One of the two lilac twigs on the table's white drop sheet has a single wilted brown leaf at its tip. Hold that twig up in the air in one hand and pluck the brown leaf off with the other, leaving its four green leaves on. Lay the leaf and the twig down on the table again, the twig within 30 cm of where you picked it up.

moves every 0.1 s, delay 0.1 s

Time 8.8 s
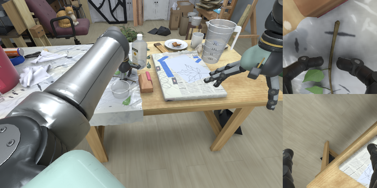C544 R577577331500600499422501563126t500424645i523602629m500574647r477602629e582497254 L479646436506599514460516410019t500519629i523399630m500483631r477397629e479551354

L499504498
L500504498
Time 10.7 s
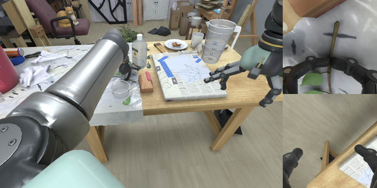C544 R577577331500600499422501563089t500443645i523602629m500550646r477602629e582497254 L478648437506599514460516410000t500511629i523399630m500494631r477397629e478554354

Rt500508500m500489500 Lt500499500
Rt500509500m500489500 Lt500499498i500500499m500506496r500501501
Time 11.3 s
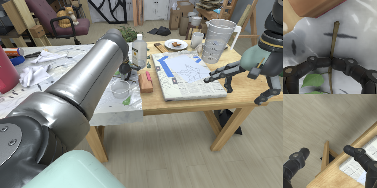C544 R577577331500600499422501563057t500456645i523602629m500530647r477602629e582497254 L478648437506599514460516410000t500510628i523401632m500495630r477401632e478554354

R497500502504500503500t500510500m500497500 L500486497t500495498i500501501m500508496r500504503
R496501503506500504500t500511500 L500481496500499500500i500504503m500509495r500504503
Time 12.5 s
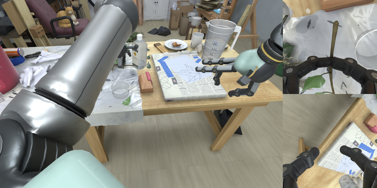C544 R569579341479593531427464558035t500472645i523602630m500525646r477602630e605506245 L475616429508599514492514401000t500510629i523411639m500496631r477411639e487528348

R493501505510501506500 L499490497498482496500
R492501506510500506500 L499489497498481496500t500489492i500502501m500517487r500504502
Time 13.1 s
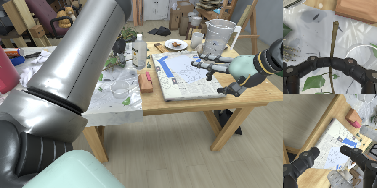C544 R563581347468581549433444549035t500473645i523602630m500525646r477602630e615515241 L475611429512598513534508406000t500510629i523415641m500496631r477415642e482522347

R493502506509500507500 L500489497499481496500e494489497
R493502506510501506500 L500490497498482496500t500486490i500503502m500521484r500502501e492489497
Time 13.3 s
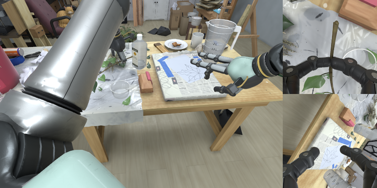C544 R562581349464576554437437545035t500473645i523602630m500525646r477602630e617518239 L475608429513598514548506412000t500510629i523416642m500496631r477416642e482520346

R493502506510500506500 L499490497498482496500
R493502507509500506500 L498491498498482497500t500485489i500503501m500522482
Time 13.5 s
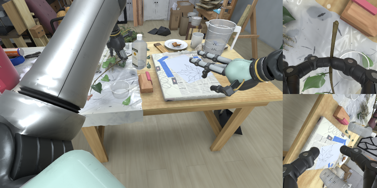C544 R560582350461570560440432541035t500473645i523602630m500525646r477602630e620522239 L475607429514598514560503420000t500510629i523418643m500496631r477417643e480517346

R493502507509500506500 L499491498498481497500m500523481r500502501
R493502507509501506500 L499490498499481496500
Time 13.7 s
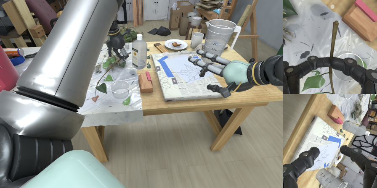C544 R558582353458564564443426536035t500473645i523602630m500525646r477602630e622526238 L474605428514598515570500429000t500510629i523420644m500496631r477418643e479515345

R493502507510501506500 L499490497499482496500t500485488i500502501r500503501
R493502507510500506500 L500490497498482496500
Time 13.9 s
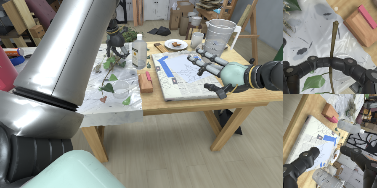C544 R557583354456558568447422532035t500473645i523602630m500525646r477602630e623530238 L474603428515598516580497440000t500510629i523421644m500496631r477419644e478513344

R494503507509500506500 L499490498498482496500
R493503507509500506500 L499490498498482496500r500501501
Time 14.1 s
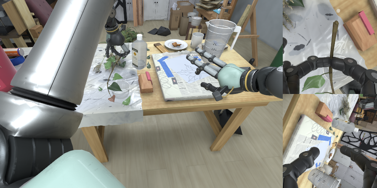C544 R555583357453551572450417526035t500473645i523602630m500525646r477602630e625535238 L474601428516597516587494452000t500510629i523422645m500496631r477421645e477511343

R492502507509500506500 L499491498498481496500
R493502507510501506500 L499490497498481496500
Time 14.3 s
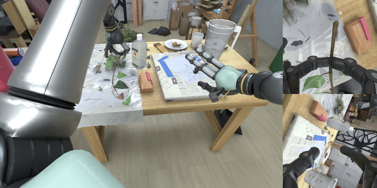C544 R553584358451544575454414521035t500473645i523602630m500525646r477602630e626539238 L474599428517597517593490465000t500510629i523422645m500496631r477421645e476509342

R493502507510501506500 L499490497498482496500
R493503506509500506500e498521506 L500490497499482496500
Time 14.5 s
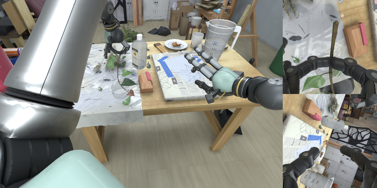C544 R552584360450536578458410515035t500473645i523602630m500525646r477602630e626545238 L473597428517597518597487479000t500510629i523422645m500496631r477422645e475507341

R493503507509500506500 L499490498499481497500
R493502507509500506500 L500490498498482497500e494491495
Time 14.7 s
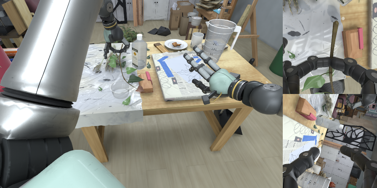C544 R550585362448529581462408509035t500473645i523602630m500525646r477602630e626549239 L473595428517597519598484493000t500510629i523422645m500496631r477422645e475504340

R493502507509501506500 L500490498498482496500
R492502507510501506500 L499491497498482496500
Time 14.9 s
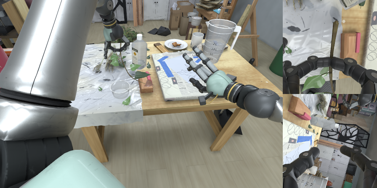C544 R548585364447521582466406503035t500473645i523602630m500525646r477602630e625554240 L473594428517597520598481507000t500510629i523422645m500496631r477422645e473502338

R492502508510500506500 L499490497498481496500
R493502508509500506500 L500490497498481496500
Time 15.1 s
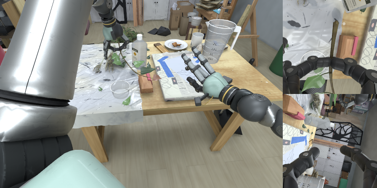C544 R547586366447513584471404496035t500473645i523602630m500525646r477602630e625559241 L473592428517596521595479521000t500510629i523422645m500496631r477422645e472500337

R493502507509500506500 L499490498499482496500e503498498
R493502506509500505500 L499491498499483497500
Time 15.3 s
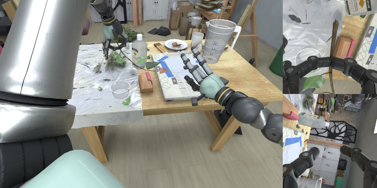C544 R545587368446505584475404490035t500473645i523602630m500525646r477602630e623565243 L473590427517596522591476535000t500510629i523422645m500496631r477422645e472498336

R494502506508501505500 L500492498498485497500
R495502505506501504500 L500493498499488497500
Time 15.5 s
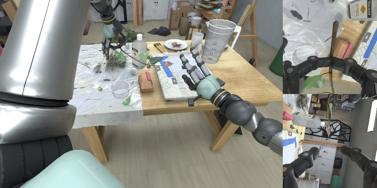C544 R543587370446498584478404484035t500473645i523602630m500525646r477602630e621570245 L473589427516596523585475546000t500510629i523422645m500496631r477422645e473498335

R495501503505500503500 L499494497499492498500
R496500502505500503500
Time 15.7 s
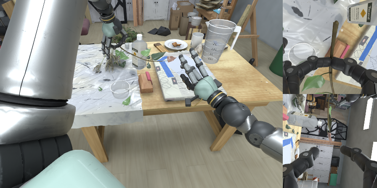C544 R542588372447493585481404480035t500473645i523602630m500525646r477602630e619574246 L473587427516596524580473553000t500510629i523422645m500496631r477422645e472497334

R498500501 L501498498500499500500
R499500500502500501500 L501499499
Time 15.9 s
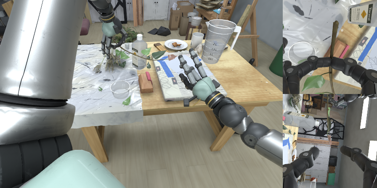C544 R542588372447489584483404477035t500473645i523602630m500525646r477602630e617576247 L473587427516596523579473555000t500510629i523422645m500496631r477422645e472496334

R500499499
hold
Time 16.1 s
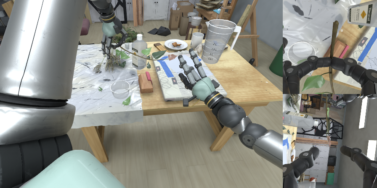C544 R541588372447488584484404476035t500473645i523602630m500525646r477602630e616577247 L473587427516596524579473555000t500510629i523422645m500496631r477422645e472496334

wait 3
R500498497
hold
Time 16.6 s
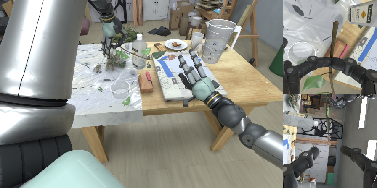C544 R541588372447488584484404476035t500473645i523602630m500525646r477602630e616578247 L473587427516596523579473555000t500510629i523422645m500496631r477422645e472496334

hold
hold
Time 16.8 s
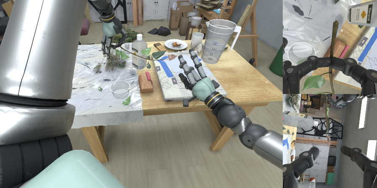C544 R542588372447488584484404476035t500473645i523602630m500525646r477602630e617577247 L473587427516596523579473555000t500510629i523422645m500496631r477422645e472496334

R499497510t500502500m500498500
R497496523t500504500m500496500
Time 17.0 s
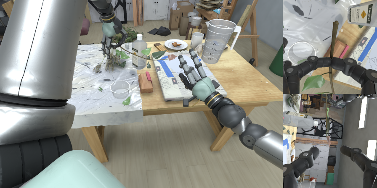C544 R541588373447488584484404476035t500473645i523602630m500525646r477602630e617577247 L473587427516596523579473555000t500510629i523422645m500496631r477422645e472496334

R495495530t500504500m500496500e480497524
R493496530t500504500m500496500e478496525
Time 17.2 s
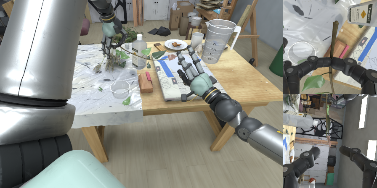C544 R541587379447488584484404476031t500475645i523602630m500523646r477602630e613577251 L473587427516596524579473555000t500510629i523422645m500496631r477422645e472496334

R492495526i500500499m500496499r500500499
R492495521t500509497i500498502m500486495r500498502
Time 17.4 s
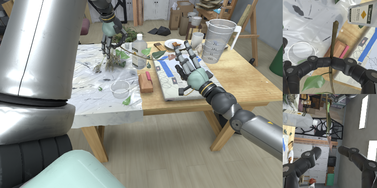C544 R539586386447488584484404476027t500477645i523602630m500521646r477602630e609576256 L473587427516596523579473555000t500510629i523422645m500496631r477422645e472496334

R492495516t500501500i500501499m500499500r500501499
R491497513t500505499i500502498m500495499r500502498
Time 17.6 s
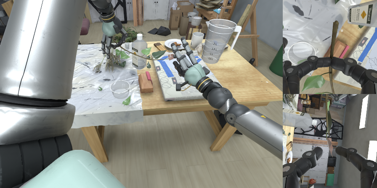C544 R537585390447488584484404476016t500480644i523599632m500514644r477599632e605576260 L473587427516596523579473555000t500510629i523422645m500496631r477422645e472496334

R494498508t500498502i500503497m500506503r500503497
Rt500498501i500503497r500503497
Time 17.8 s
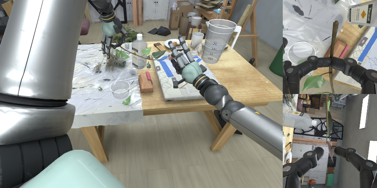C544 R535585393447488584484404476016t500481644i523600632m500515645r477600632e601576262 L473587427516596524579473555000t500510629i523422645m500496631r477422645e472496334

hold
hold
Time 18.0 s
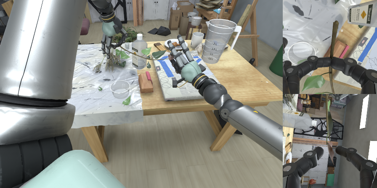C544 R535585394447488584484404476021t500480645i523599632m500518646r477599632e600576263 L473587427516596523579473555000t500510629i523422645m500496631r477422645e472496333

hold
Rt500501500m500498500
Rt500504500m500495500
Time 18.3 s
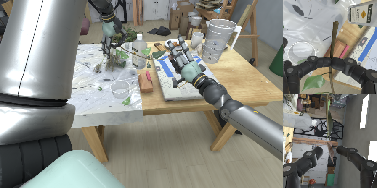C544 R535585394447488584484404476023t500479645i523599632m500519647r477599632e600576263 L473587427516596523579473555000t500510629i523422645m500496631r477422645e472496334

Rm500495500
Rt500504500m500495500
